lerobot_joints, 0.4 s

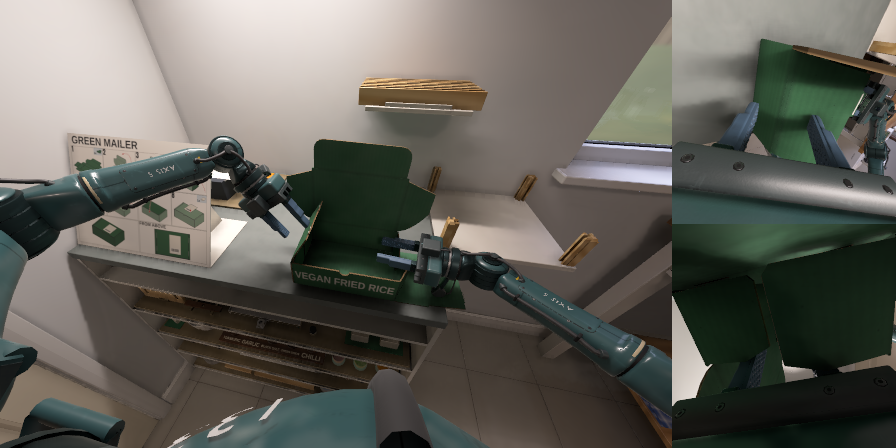R joints 46 40 -64 88 -32 38 -95, 499 -19 77, 16 98 -7, -99 16 -3, 45. L joints 83 56 -84 91 -63 70 -151, 496 198 111, 1 -59 -80, 0 -80 59, 60. Torso joints 404. Base. Head 12 40. Camera 112 17 463, 75 15 -64, 20 -98 0
{"right_j1.pos": 46.0, "right_j2.pos": 39.6, "right_j3.pos": -64.0, "right_j4.pos": 88.4, "right_j5.pos": -32.0, "right_j6.pos": 37.9, "right_j7.pos": -95.2, "right_grip.pos": 41, "left_j1.pos": 82.7, "left_j2.pos": 56.2, "left_j3.pos": -83.7, "left_j4.pos": 91.1, "left_j5.pos": -63.0, "left_j6.pos": 70.3, "left_j7.pos": -150.6, "left_grip.pos": 54, "t1.pos": 404.4, "forward.pos": 0.0, "left.pos": 0.0, "turn_left.pos": 0.0, "pan.pos": 11.6, "tilt.pos": 39.6}

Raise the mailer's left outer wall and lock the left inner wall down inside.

{"right_j1.pos": 45.5, "right_j2.pos": 39.4, "right_j3.pos": -63.8, "right_j4.pos": 88.0, "right_j5.pos": -31.8, "right_j6.pos": 38.2, "right_j7.pos": -95.8, "right_grip.pos": 41, "left_j1.pos": 79.7, "left_j2.pos": 53.8, "left_j3.pos": -84.5, "left_j4.pos": 91.7, "left_j5.pos": -65.0, "left_j6.pos": 65.7, "left_j7.pos": -149.4, "left_grip.pos": 54, "t1.pos": 404.0, "forward.pos": 0.0, "left.pos": 0.0, "turn_left.pos": 0.0, "pan.pos": 11.6, "tilt.pos": 39.6}
